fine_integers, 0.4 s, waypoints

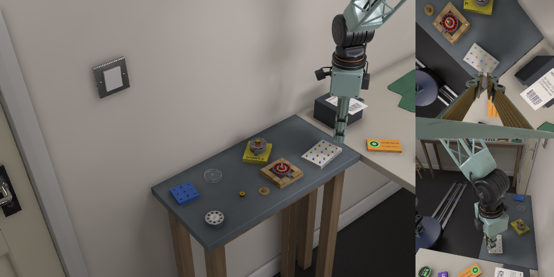R 853 -341 74, 0 2 -100, 62 -78 -1, 12. Camera 70 636 990, 67 -43 -60, -58 -81 -7
85302,-34135,7416,-29513,-10257,-78,1192

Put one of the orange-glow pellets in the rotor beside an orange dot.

85107,-35210,4493,-29955,-9598,-42,1192
